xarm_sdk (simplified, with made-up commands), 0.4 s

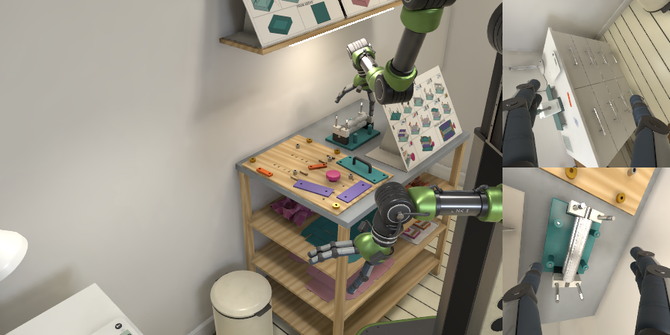R 97 -730 156, 26 -20 -95, 83 -46 32, 126, tips 0 -74 146, 12 72 147, -12 73 146. L 416 191 159, 76 -7 -65, -64 6 -76, 126, tips 0 75 145, 12 -74 147, -12 -74 147. Base. Camera 657 1027 996, -6 -85 -52, -99 10 -6
right.set_servo_cartesian([97.4, -730.2, 155.7, 161.3, 2.6, 59.8])
right.set_gripper_position(850)
right.move_thumb(0.0, -74.2, 145.7)
right.move_index(11.5, 71.5, 147.2)
right.move_middle(-11.5, 73.5, 146.3)
left.set_servo_cartesian([416.3, 190.6, 158.7, -130.2, 0.1, -95.0])
left.set_gripper_position(850)
left.move_thumb(0.0, 75.2, 145.4)
left.move_index(11.5, -74.0, 146.6)
left.move_middle(-11.5, -74.0, 146.6)
base.move(0.0, 0.0, 0.0)

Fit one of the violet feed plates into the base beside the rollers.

right.set_servo_cartesian([116.3, -712.0, 159.9, 163.8, 4.8, 80.2])
right.move_thumb(0.0, -74.6, 145.7)
right.move_index(11.5, 74.1, 146.6)
right.move_middle(-11.5, 73.9, 146.3)
left.set_servo_cartesian([416.1, 191.0, 158.7, -130.2, 0.0, -95.0])
left.move_index(11.5, -74.1, 146.5)
left.move_middle(-11.5, -74.1, 146.5)
